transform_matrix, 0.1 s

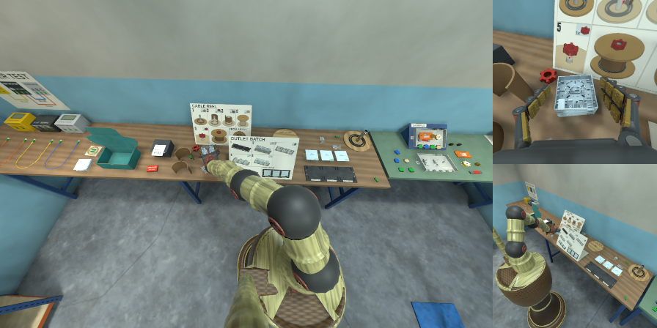R 707 487 912, 78 31 -55, 37 -93 0, 106. Base. Camera 46 200 1876, 50 1 -87, 3 -100 0
matrix: 0.509 0.367 0.779 0.707 0.198 -0.930 0.309 0.487 0.838 -0.003 -0.546 0.912; gripper: 0.106
base: 0.000 0.000 0.000

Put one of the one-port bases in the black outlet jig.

matrix: 0.502 0.367 0.783 0.709 0.198 -0.930 0.309 0.486 0.842 0.000 -0.540 0.912; gripper: 0.079
